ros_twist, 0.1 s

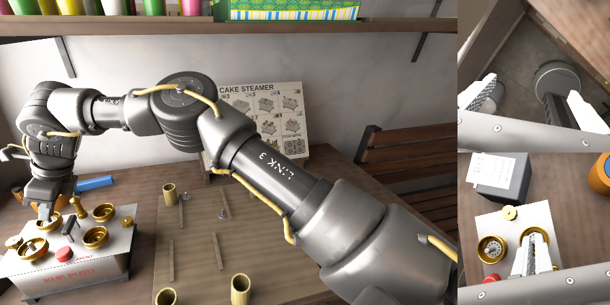R 650 105 162, 15 41 -90, 94 -35 0, 6. L 361 396 281, 0 0 -100, 10 -99 0, 110. Base. Head -34 32. Camera 124 -50 541, 70 -48 -53, -56 -83 0

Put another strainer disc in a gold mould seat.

right_twist: {linear: {x: 0.002, y: 0.000, z: -0.005}, angular: {x: 0.00, y: 0.00, z: 0.00}}
right_gripper: {position: 0.000}
left_twist: {linear: {x: 0.000, y: 0.000, z: 0.000}, angular: {x: 0.00, y: 0.00, z: 0.00}}
left_gripper: {position: 0.110}
cmd_vel: {linear: {x: 0.000, y: 0.000}, angular: {z: 0.00}}
head: {pan: 0.00, tilt: 0.00}
